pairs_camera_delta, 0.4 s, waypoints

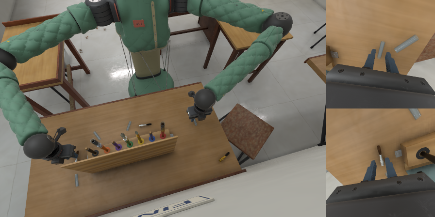R -434 228 731, 0 45 89, 99 -13 6, 26. L 175 55 833, 0 45 89, 97 -21 10, 29. Base. Camera 807, 0 -45 -89

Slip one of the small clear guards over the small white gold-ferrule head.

R: position x=+0 y=+0 z=+0 | L: position x=+0 y=+13 z=+23 rotation rx=+0.0 ry=-0.2 rz=-0.4 | base forward=+0 left=+0 turn_left=+0.0
